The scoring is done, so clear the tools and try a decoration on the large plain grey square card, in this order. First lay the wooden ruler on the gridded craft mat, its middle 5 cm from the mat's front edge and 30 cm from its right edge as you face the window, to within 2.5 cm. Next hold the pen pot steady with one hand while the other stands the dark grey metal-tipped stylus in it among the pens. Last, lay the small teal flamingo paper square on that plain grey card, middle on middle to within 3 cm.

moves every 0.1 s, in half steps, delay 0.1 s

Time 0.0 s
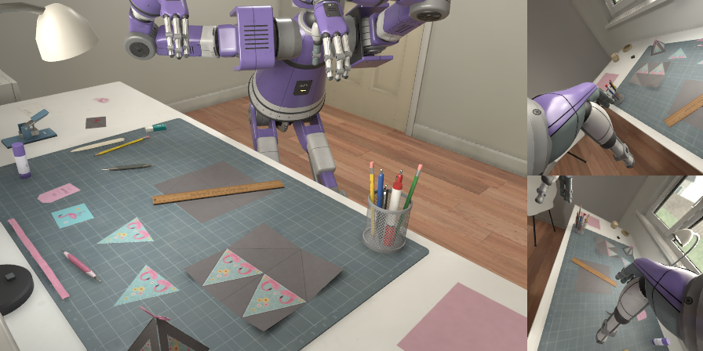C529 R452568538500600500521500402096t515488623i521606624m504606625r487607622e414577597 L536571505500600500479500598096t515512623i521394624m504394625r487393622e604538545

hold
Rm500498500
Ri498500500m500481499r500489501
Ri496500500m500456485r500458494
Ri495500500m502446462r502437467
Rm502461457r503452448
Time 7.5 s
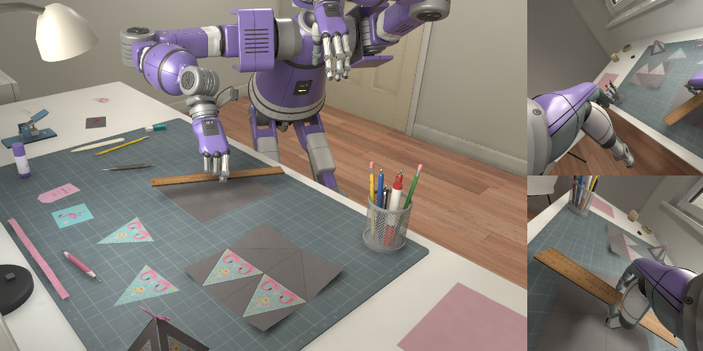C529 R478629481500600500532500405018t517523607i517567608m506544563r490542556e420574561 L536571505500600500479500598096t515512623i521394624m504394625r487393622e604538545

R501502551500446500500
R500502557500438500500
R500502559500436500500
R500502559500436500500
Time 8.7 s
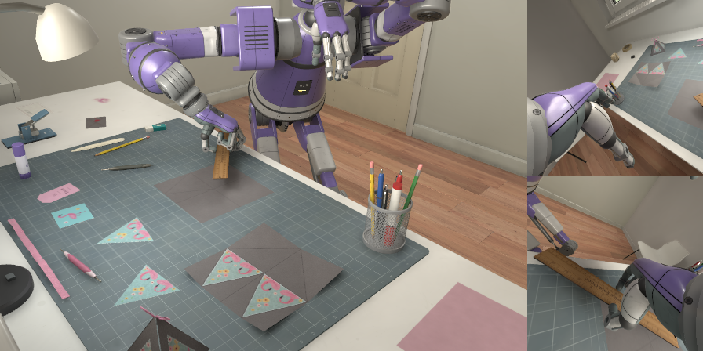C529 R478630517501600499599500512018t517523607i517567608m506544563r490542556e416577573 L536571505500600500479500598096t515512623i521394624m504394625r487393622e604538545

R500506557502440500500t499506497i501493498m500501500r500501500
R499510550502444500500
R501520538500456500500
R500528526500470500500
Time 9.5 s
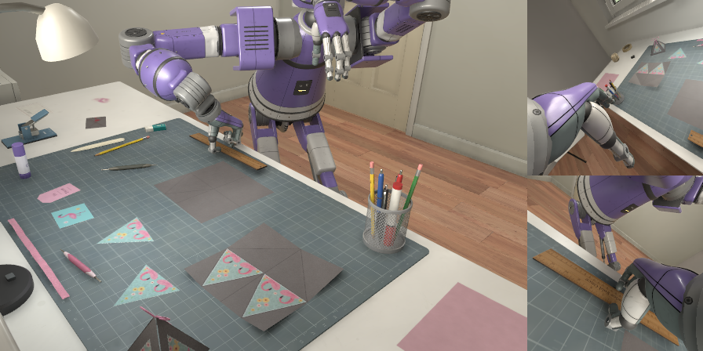C529 R478637533500600500575500566018t516524607i517568609m506545563r490543556e417577569 L536571505500600500479500598096t515512623i521394624m504394625r487393622e604538545

Rt500501499i501498499
Rt500499500i500501500
Ri500502501
Rt499498500i499503501
Rt499497500i499503500
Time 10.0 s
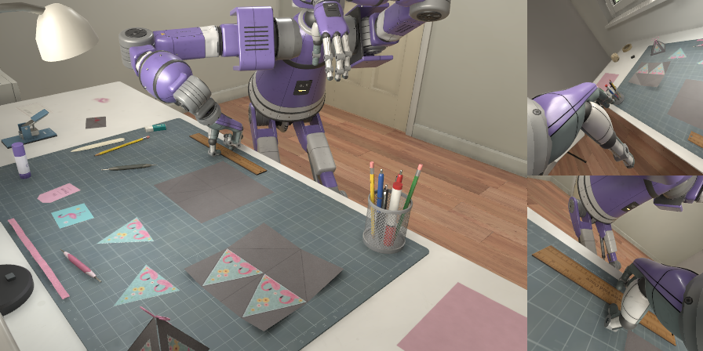C529 R478639533500600500575500566019t516523607i517569608m506545563r490543556e417577569 L536571505500600500479500598096t515512623i521394624m504394625r487393622e604538545

Rt500495500i499508500m500499502r500499501
Rt500494500i499510499m500499505r500499505
Rt500496500i499509499m500500506r500497506
Rm500500506r500498507
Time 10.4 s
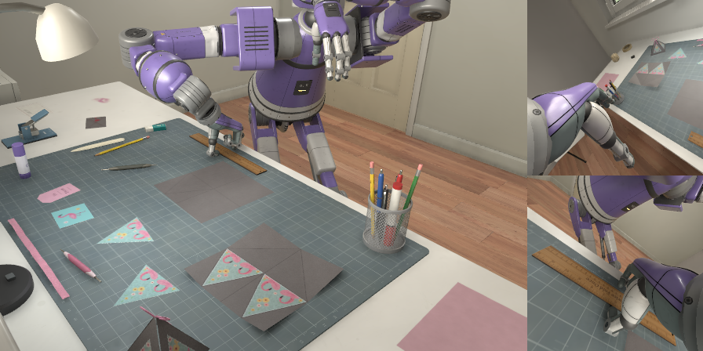C529 R478639533500600500576500566029t516517607i516578608m506544567r490542559e417577570 L536571505500600500479500598096t515512623i521394624m504394625r487393622e604538545

R500498500i500499500m500500505
R500488500i500497500m500499504r500500503
R500476500m500499503
R500460500r500500501
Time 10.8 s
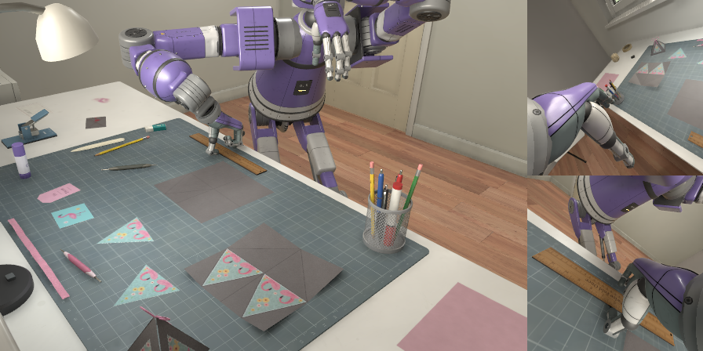C529 R478638533500600500576500566030t516516607i516579607m506544572r490540565e417577570 L536571505500600500479500598096t515512623i521394624m504394625r487393622e604538545

R500448500i500499500
R500454500
R500468500
R500484500
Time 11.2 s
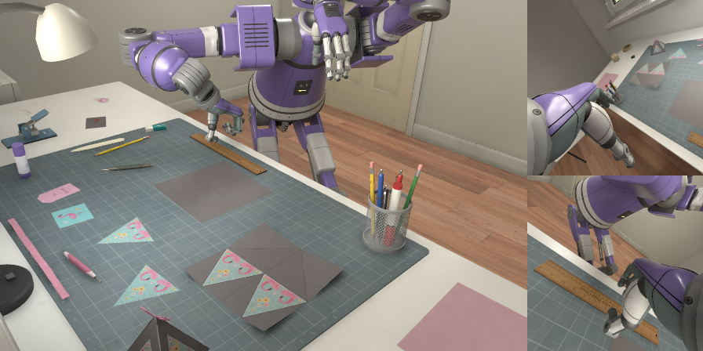C529 R478628533500600500576500565029t516516607i516577607m506543574r490540566e417577571 L536571505500600500479500598096t515512623i521394624m504394625r487393622e604538545

R500496500
hold
hold
R492500497500506500500t500502499i500497500
R485500494500512500500t501508499i501492500
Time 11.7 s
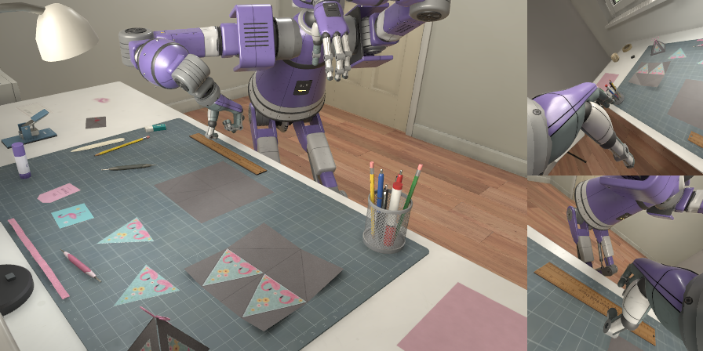C529 R478626533500600500576500565029t516516607i516577607m506543574r490540566e417576571 L536571505500600500479500598096t515512623i521394624m504394625r487393622e604538545

R471498490500524500500t501506500i500499500
R456496484500534500500t500503499i500498499m500500499r500500499
R441496477500548500500t500501500i500496500m500500501r500500501
R431496474500556500500
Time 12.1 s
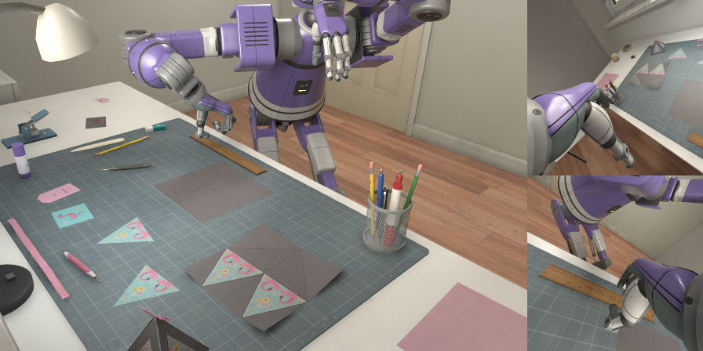C529 R470626530500600500588500548021t516522606i517573607m506543574r490540565e415579577 L536571505500600500479500598096t515512623i521394624m504394625r487393622e604538545

R425496471500560500500t501502501i501496501r500500501
R421496471500564500500t501504500i500498500
R419496470500564502500t500500499i500499500m500500499e500512544
R419496470500564502500t500502499i500497499m500500498r500500499e501506536
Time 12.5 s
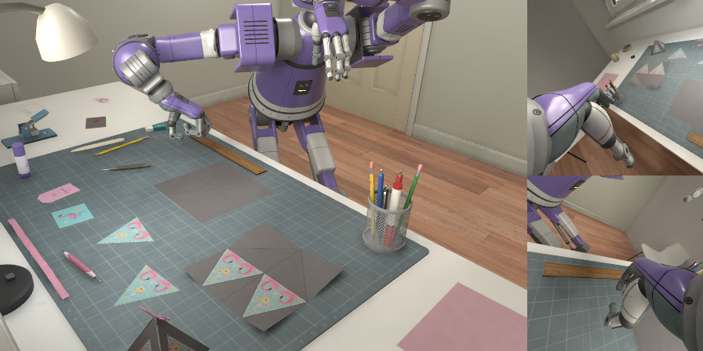C529 R453625524501600500600499503015t517525606i517568608m506543575r490540567e414584589 L536571505500600500479500598096t515512623i521394624m504394625r487393622e604538545

R421498471500562500500t500501500i500499500m500500499e501506533
R423498471500562500500t500500501i500499499
R421498471500564502500t500503500i500497499m500500499r500500499
R421500471500564502500t500501500i500501500m500500501r500500501
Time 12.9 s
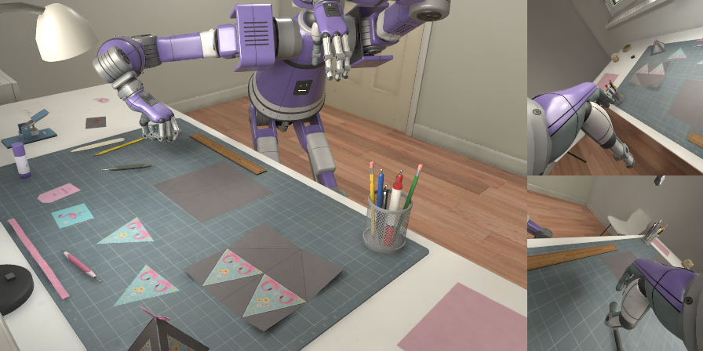C529 R436624517501600501590500456014t517526606i517566607m506543573r490540566e415585596 L536571505500600500479500598096t515512623i521394624m504394625r487393622e604538545

R421502471500564502500r500500501
R423504471500562502500
R423508471498562502500e499494506
R425510471498560502500e499490506
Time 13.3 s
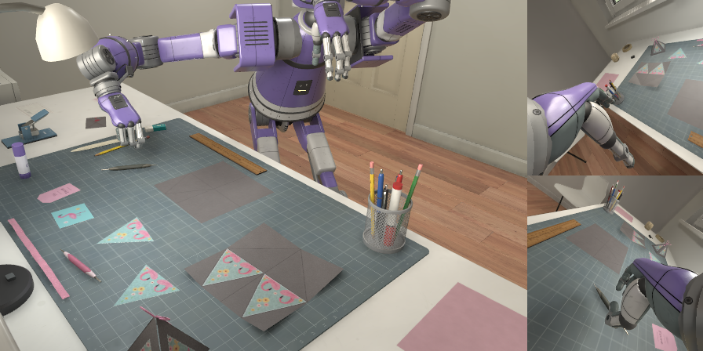C529 R419625511500600501560500420013t517527606i517567607m506543574r490540566e415587599 L536571505500600500479500598096t515512623i521394624m504394625r487393622e604538545

R437510477500552502500
R450508481500540502500
R466506485500528502500
R481504491500516500500
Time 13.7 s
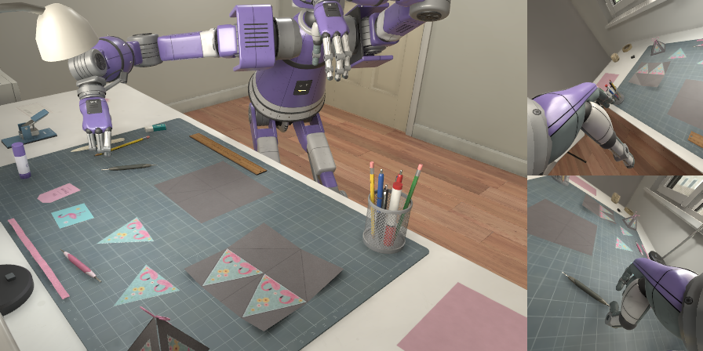C529 R406627506500600500528500404013t517527606i517567607m506543574r490540566e415585599 L536571505500600500479500598096t515512623i521394624m504394625r487393622e604538545

R490502497500508500500
hold
hold
hold
R500510498
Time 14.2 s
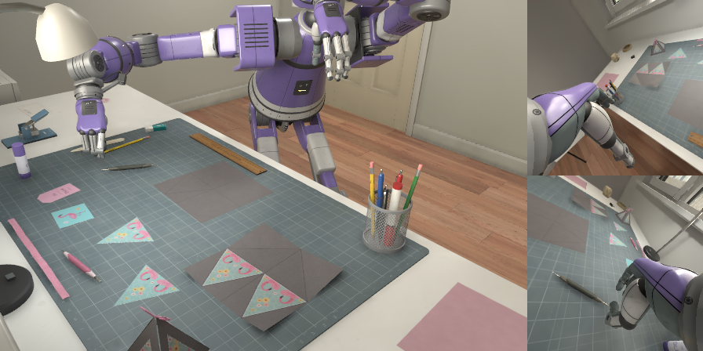C529 R404627505500600500522500403013t517527606i517567607m506543574r490540566e415585599 L536571505500600500479500598096t515512623i521394624m504394625r487393622e604538545

R500522498
R500538498
R500548500500498500500
R500546500
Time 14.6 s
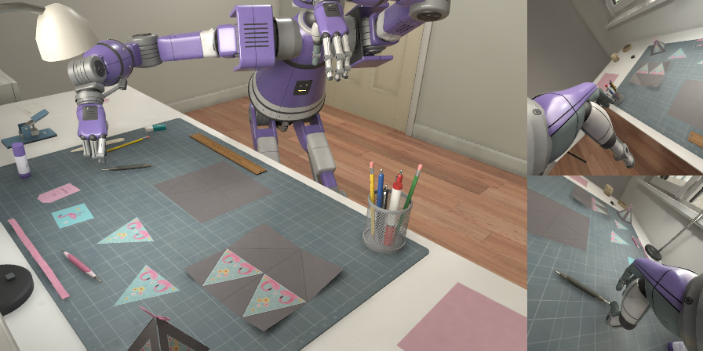C529 R404632505500600500523500403013t517527606i517567607m506543574r490540566e415586598 L536571505500600500479500598096t515512623i521394624m504394625r487393622e604538545

R500534498
R500522498
R500512500
R500506502
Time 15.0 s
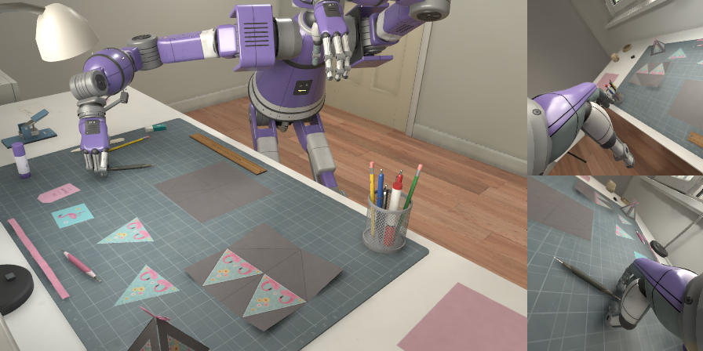C529 R404639504500600500524500403013t517527606i517567607m506543574r490540566e415587598 L536571505500600500479500598096t515512623i521394624m504394625r487393622e604538545

Ri500500501
R500506502500500500500
hold
Rt501500501
R500504502i500500502
R500500502t501502501i500498502
Rt500505500i500496501
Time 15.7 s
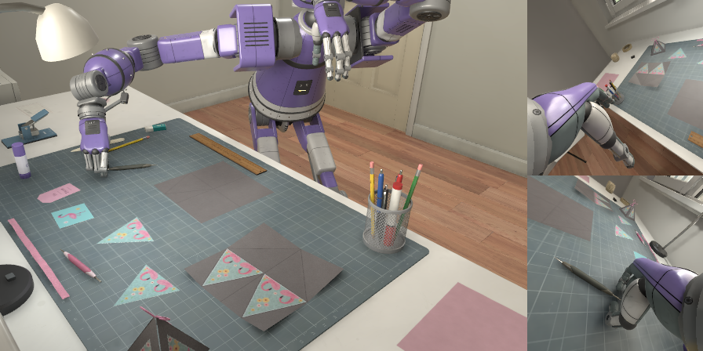C529 R404639504500600500523500403013t517527606i518567607m506543574r490540566e415587598 L537571505500600500479500598096t515512623i521394624m504394625r487393622e604538545

Ri500495500
Ri501494500
Ri500495500
Rt500501500i500495500
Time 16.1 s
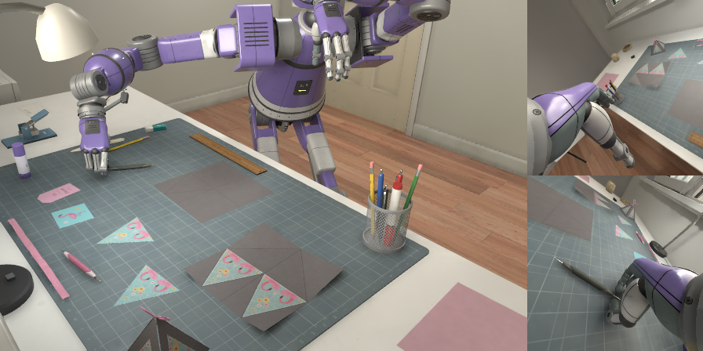C529 R404639505500600500523500403006t517532606i518562608m506543574r490540566e415587598 L536571505500600500479500598096t515512623i521394624m504394625r487393622e604538545

Rt500502500i500495500
Rt501503500i501495500
R500502500t500504500i500495500
Ri500495500
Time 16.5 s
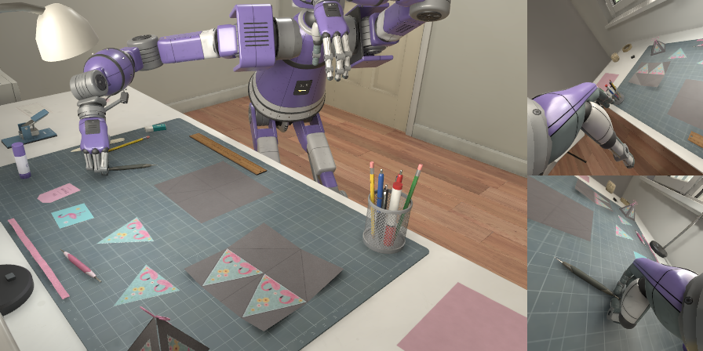C529 R404639505500600500523500403001t517534606i519557608m506543574r490540566e415587598 L536571505500600500479500598096t515512623i521394624m504394625r487393622e604538545

Rt500503500i501496500
Rt500503500
Rt500503500
R500498500t500500499i500499499
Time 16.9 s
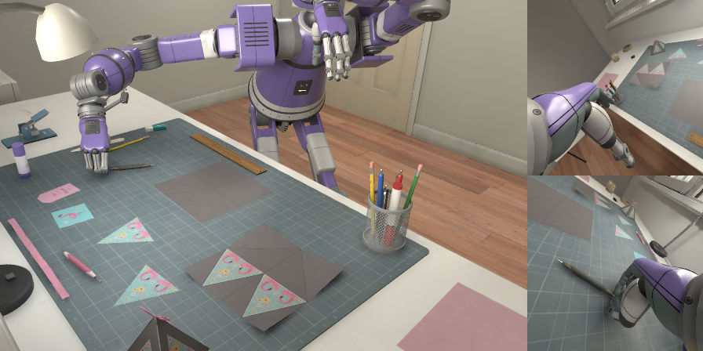C529 R404639505500600500523500403000t517538607i519552608m506543574r490540566e415587598 L536571505500600500479500598096t515512623i521394624m504394625r487393622e604538545

R500494500t500502498i500496498m500500498r500500498
R500482500m500500497r500500497
R500468500t501503498m500500497r500500497e499490504
R500448500t501504498i501496498m500500497r500500497e498488500
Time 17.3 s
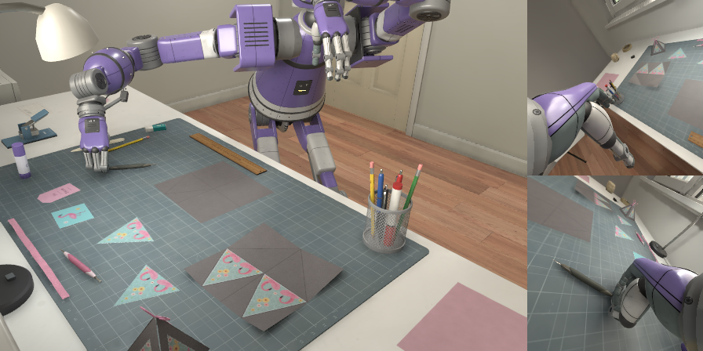C529 R404637505500600500524500403000t517538606i519551607m506543572r490540565e415587598 L536571505500600500479500598096t515512623i521394624m504394625r487393622e604538545

R502436500t501505498m500500497r500500497e498490498
R500442500i501495497m500500497r500500497e499494496
R500460498t501506498i501494497m500500497r500500497e499496494
R500480500m500500497r500501497e499494496
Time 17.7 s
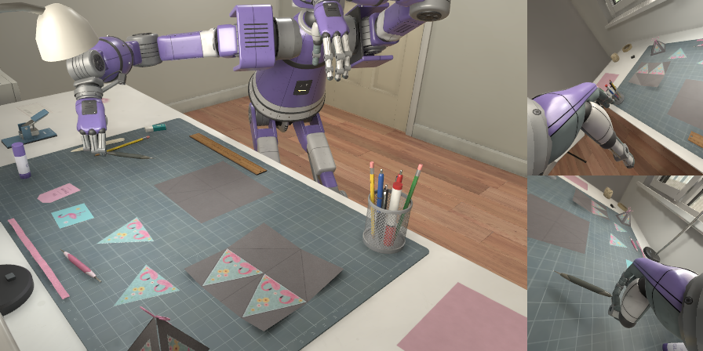C529 R404626505500600500524500403000t518539606i520551608m506543568r490540561e415585598 L536571505500600500479500598096t515512623i521394624m504394625r487393622e604538545

Rt501506497m500500497e500498500
R500500500
Ri500494496m500501498r500501498
hold
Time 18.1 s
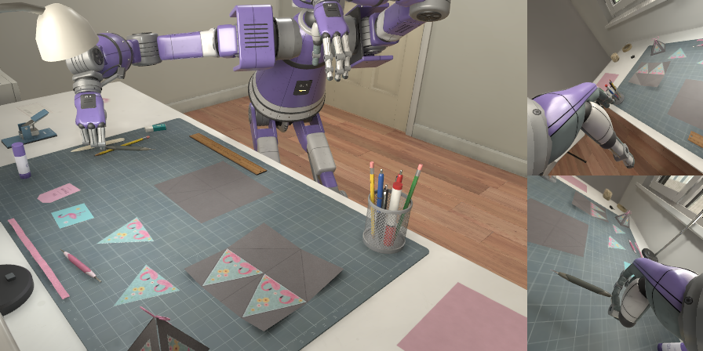C529 R404623505500600500523500403000t518539606i520551608m506543565r490541558e415584598 L536571505500600500479500598096t515512623i521394624m504394625r487393622e604538545

Re502516498
Re503528492
Re505534493
Re505532491
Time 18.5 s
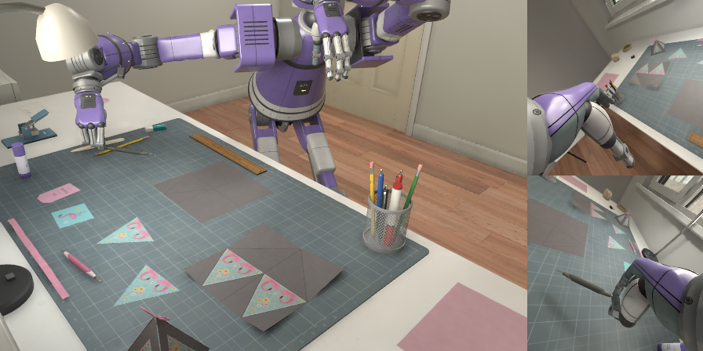C529 R404623505500600500524500403000t518539606i519551608m506544564r490542556e415587597 L536571505500600500479500598096t515512623i521394624m504394625r487393622e604538545

Re508538489
Re508536487
Re508532487
Re510534485
